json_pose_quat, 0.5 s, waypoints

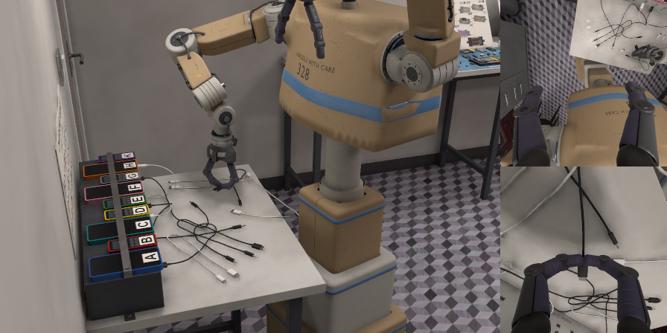R 260 -245 49, 4 -1 -100, -50 87 -3, 0, tips 0 -8 130, 0 7 131. L 255 124 559, 0 0 -100, 0 -100 0, 126, tips 0 75 146, 0 -74 147. Base. Camera 975 1107 870, -46 -77 -44, -85 52 -2
{"right": {"position": [0.260, -0.245, 0.049], "rotation": [0.019, -0.257, 0.966, -0.010], "gripper": 0.000, "thumb": [0.000, -0.008, 0.130], "index": [0.000, 0.007, 0.131]}, "left": {"position": [0.255, 0.124, 0.559], "rotation": [0.000, 1.000, 0.000, -0.001], "gripper": 0.126, "thumb": [0.000, 0.075, 0.146], "index": [0.000, -0.074, 0.147]}, "base": [0.000, 0.000, 0.000]}

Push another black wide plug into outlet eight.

{"right": {"position": [0.355, -0.284, 0.053], "rotation": [0.017, 0.017, 1.000, -0.006], "thumb": [0.000, 0.000, 0.125], "index": [0.000, -0.006, 0.123]}, "left": {"rotation": [0.001, 1.000, 0.000, -0.001]}}
